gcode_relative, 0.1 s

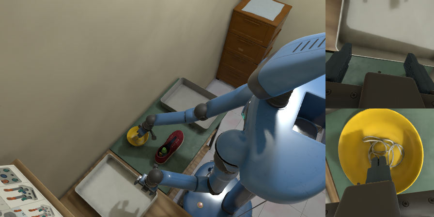R 649 108 68, 35 21 -91, -10 -96 -26, 1. L 403 400 161, 29 16 -94, 95 4 30, 93. Base. Camera 103 633 1497, 31 -46 -83, -84 -54 -1

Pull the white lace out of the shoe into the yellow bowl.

T1 G91 G1 X0.0 Y0.0 Z0.0 A0.0 B0.0 C0.0 S0.0
T2 G91 G1 X0.7 Y0.6 Z-0.4 A0.1 B0.0 C0.4 S93.1
